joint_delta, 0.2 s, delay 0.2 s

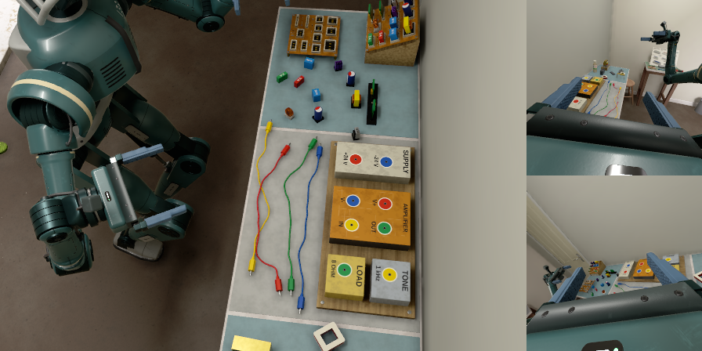R joints 25 49 45 115 -81 85 4, 398 -398 1211, 81 59 -7, 54 -78 -30, 110. L joints 34 23 11 115 -81 85 -35, 444 161 1128, 28 -96 -7, -95 -27 -13, 110. Torso joints 335. Base. Camera 719 -866 2070, -15 50 -85, 98 21 -5

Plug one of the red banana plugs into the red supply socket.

R500500499500500500500500 L500500500499500500499500 B548436515
